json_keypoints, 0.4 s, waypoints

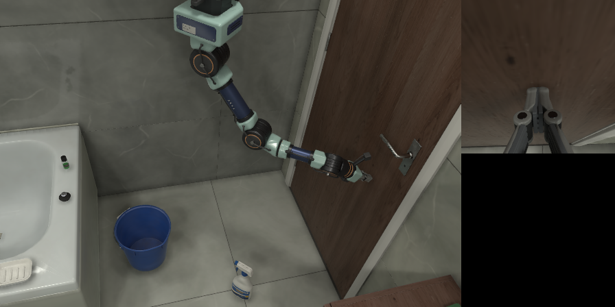R 211 -653 766, 60 -61 -53, -71 -70 0, 0. Base. Camera -1052 -647 1957, 63 32 -71, 51 -86 7
{"arm": {"points": [139.8, -580.1, 828.8, 218.4, -645.8, 765.5, 204.2, -659.8, 765.5]}, "base": [0.0, 0.0, 0.000]}

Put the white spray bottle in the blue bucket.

{"arm": {"points": [115.6, -550.0, 827.2, 210.7, -598.8, 763.8, 164.8, -645.1, 764.0]}}
